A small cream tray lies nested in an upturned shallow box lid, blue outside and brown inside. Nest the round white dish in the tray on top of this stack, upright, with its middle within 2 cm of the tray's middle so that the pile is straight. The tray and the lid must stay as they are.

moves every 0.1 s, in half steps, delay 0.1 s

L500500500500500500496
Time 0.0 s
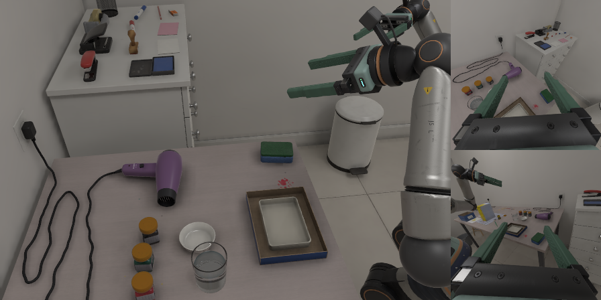C538 R598614514423512437441525577080e683658522 L533590416429543557554480582080e571620337

L496502499501498498500
L489506495501496496495
L478516490504490493500
L469528485505482489496
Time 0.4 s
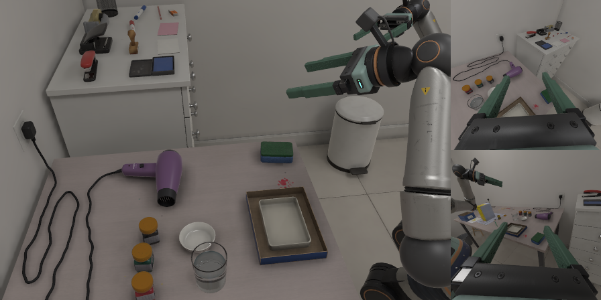C538 R598614514423512437441525577080e683658522 L531591415429544555551478583071e571620337

L461542481506476485500
L458552478509474482495
L456558478510472480500
L460560479510470480496
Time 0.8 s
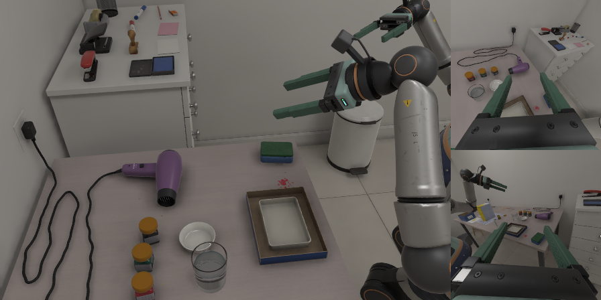C538 R598614514423512437441525577080e683658522 L522601411426550545532467589062e573624337

L464562480507470481500
L466566481508470479495
L468566481510470480500
L470566482510472480496
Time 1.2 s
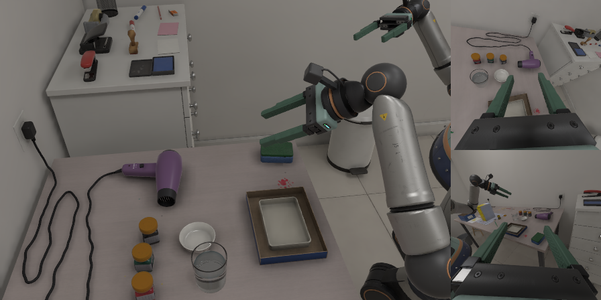C538 R598614514423512437441525577080e683658522 L514615407426559532507459591053e575627337

L470568482510472480500
L472568482507470481495
L473568485507470481500
L475568485510472480496
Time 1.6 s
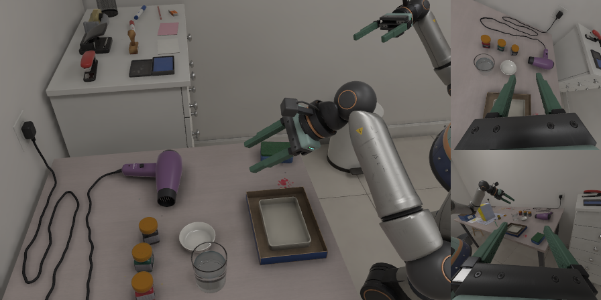C538 R598614514423512437441525577080e683658522 L508629403429568520481454586044e576629337

L475568485510472480500
L477570486510470480495
L477568486509470482500
L477568486510472480496
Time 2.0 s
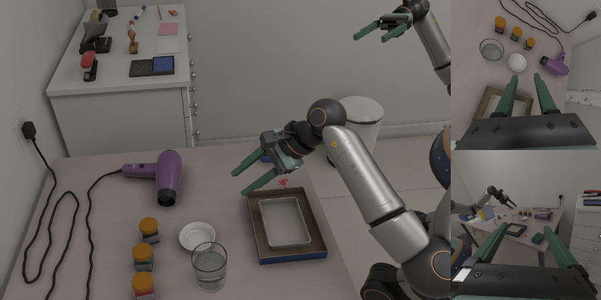C538 R598614514423512437441525577080e683658522 L502645400437577511455453576035e574629339

L478570488510472480500e489520524
L480570490508472479495e488524528
L480570490508472479500e490524530
L480566489509472482496
